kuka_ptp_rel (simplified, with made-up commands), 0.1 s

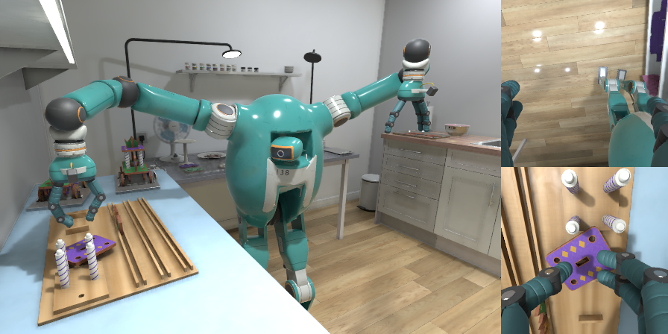R joints 69 112 -75 83 111 -79 62, 332 -647 133, 0 -2 -100, 24 -97 2, 25, tips 0 -21 146, 12 21 147, -12 21 147. L joints 138 99 -99 121 -57 100 -41, 316 314 299, 0 0 -100, 0 -100 0, 126, tips 0 75 145, 12 -74 147, -12 -74 147. Torso joints 477. Base. Camera 1060 -473 414, -92 31 -25, 32 95 0

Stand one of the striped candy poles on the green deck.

R: PTP_REL {A1 0.71, A2 -3.67, A3 0.72, A4 -6.14, A5 -1.34, A6 -1.98, A7 -1.03}
R: GRIP(24.9)
